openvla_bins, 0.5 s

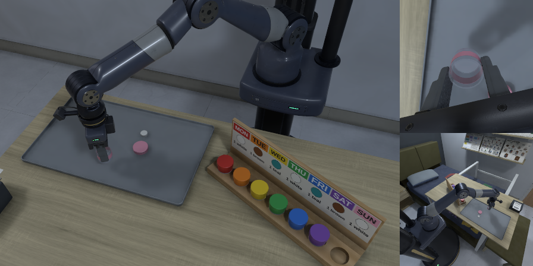R -264 49 1051, 1 68 73, -22 -71 67, 40. Base. Camera 871, -1 -68 -74

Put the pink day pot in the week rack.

129 125 124 128 128 128 82 128 128 128
